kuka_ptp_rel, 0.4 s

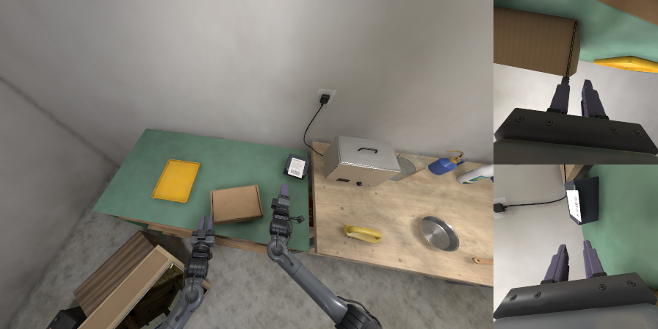R joints -7 10 -35 94 57 -17 -82, 507 -235 132, 88 -38 -29, -28 10 -96, 28. L joints -19 20 -35 101 28 -7 12, 434 142 93, 94 -14 -33, 14 99 -1, 24. Torso joints 697. Base. Camera 227 -10 875, 51 -8 -86, -15 -99 0

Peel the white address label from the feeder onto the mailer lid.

R: PTP_REL {A1 7.93, A2 -0.75, A3 4.63, A4 -18.00, A5 -2.50, A6 6.46, A7 11.64}
